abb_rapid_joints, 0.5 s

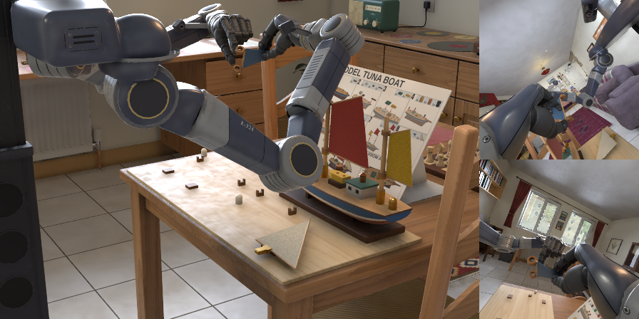R joints 11 63 -30 73 102 -76 -33, 509 70 371, -17 70 -69, 20 71 68, 0, tips 15 38 124, 24 53 126, 6 53 126, -10 42 58, -22 42 52. L joints 45 73 -57 64 148 -98 -71, 471 149 358, -20 -74 -65, 17 62 -76, 10, tips 15 -29 125, 15 -65 125, 7 -43 72, -10 -41 66, -22 -40 59. Torso joints 522. Base. Camera -359 -1230 651, 50 81 -32, 85 -52 -1
T_ROB_R: MoveAbsJ [10.9,62.7,-30.2,73.3,101.8,-75.5,-32.8], vmax, fine, tool0;
T_ROB_R: g_MoveTo 0.2;
T_ROB_R: Set_thumb [15.4,37.6,124.3];
T_ROB_R: Set_index [23.6,52.8,125.7];
T_ROB_R: Set_middle [6.5,52.9,125.5];
T_ROB_R: Set_ring [-10.3,41.6,57.8];
T_ROB_R: Set_little [-21.7,41.6,52.4];
T_ROB_L: MoveAbsJ [45.0,73.2,-57.0,63.6,147.9,-97.9,-70.6], vmax, fine, tool0;
T_ROB_L: g_MoveTo 10.3;
T_ROB_L: Set_thumb [14.7,-28.8,124.6];
T_ROB_L: Set_index [15.2,-64.8,125.5];
T_ROB_L: Set_middle [6.6,-43.3,72.4];
T_ROB_L: Set_ring [-9.5,-40.6,65.5];
T_ROB_L: Set_little [-21.7,-39.9,58.5];
Set_torso [522.4];
Set_base [0.0,0.0,0.0];

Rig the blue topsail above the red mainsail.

T_ROB_R: Set_thumb [16.4,44.3,122.5];
T_ROB_R: Set_index [22.6,48.6,124.3];
T_ROB_R: Set_middle [6.2,49.6,124.1];
T_ROB_R: Set_ring [-10.5,41.7,57.7];
T_ROB_R: Set_little [-21.1,40.8,53.0];
T_ROB_L: MoveAbsJ [44.7,74.4,-56.1,61.7,148.4,-99.4,-70.2], vmax, fine, tool0;
T_ROB_L: g_MoveTo 10.6;
T_ROB_L: Set_thumb [14.8,-28.0,124.7];
T_ROB_L: Set_index [15.3,-65.0,125.6];
T_ROB_L: Set_middle [6.5,-43.4,73.2];
T_ROB_L: Set_ring [-9.5,-40.6,65.6];
T_ROB_L: Set_little [-20.7,-38.9,59.5];
